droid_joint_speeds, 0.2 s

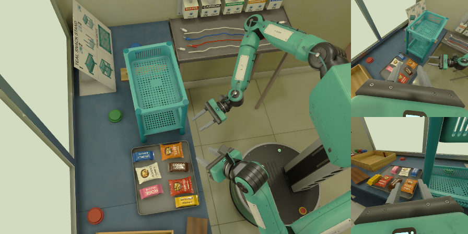R joints 33 61 -68 124 -24 -41 -101, 572 -212 164, 90 32 -28, 36 -92 12, 48. L joints 60 16 -29 106 -118 94 -6, 633 24 444, 39 -64 -66, -89 -46 -9, 45. Torso joints 763. Base. Camera 832 318 1433, -12 -42 -90, -98 22 3

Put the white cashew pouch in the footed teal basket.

[-0.22, -0.66, 0.26, -0.14, 0.17, -0.65, -0.38, 0.56, -0.01, 0.00, 0.00, 0.01, -0.01, -0.01, 0.00, 0.59, 0.006, 0.000, 0.000, 0.00]
